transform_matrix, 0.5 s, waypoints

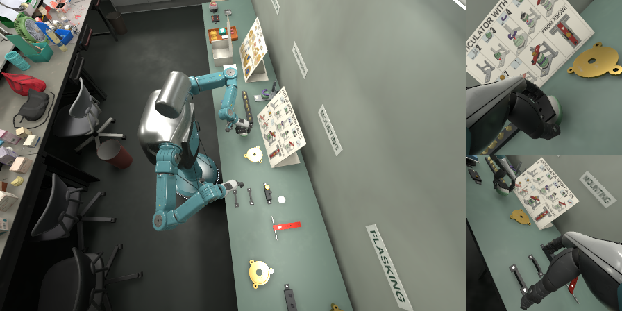R 418 -362 169, 0 0 -100, 82 57 0, 96, tips 15 -12 123, 21 106 124, 4 106 125. L 467 81 53, 0 0 -100, -98 -18 0, 52, tips 15 -11 124, 21 -78 125, 4 -78 125. Base. Camera 484 -647 1168, -6 44 -90, 100 6 -3
right matrix: -0.565 0.825 -0.001 0.418 0.825 0.565 0.003 -0.362 0.003 0.001 -1.000 0.169; gripper: 0.096; thumb: 0.015 -0.012 0.123; index: 0.021 0.106 0.124; middle: 0.004 0.106 0.125
left matrix: 0.178 -0.984 -0.003 0.467 -0.984 -0.178 0.005 0.081 -0.005 0.002 -1.000 0.053; gripper: 0.052; thumb: 0.015 -0.011 0.124; index: 0.021 -0.078 0.125; middle: 0.004 -0.078 0.125
base: 0.000 0.000 0.000

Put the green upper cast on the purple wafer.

right matrix: -0.565 0.825 -0.001 0.417 0.825 0.565 0.002 -0.362 0.003 0.000 -1.000 0.168
left matrix: 0.175 -0.985 -0.004 0.502 -0.985 -0.175 0.006 0.174 -0.006 0.003 -1.000 0.113; gripper: 0.038; thumb: 0.016 -0.036 0.120; index: 0.021 -0.062 0.122; middle: 0.004 -0.069 0.123
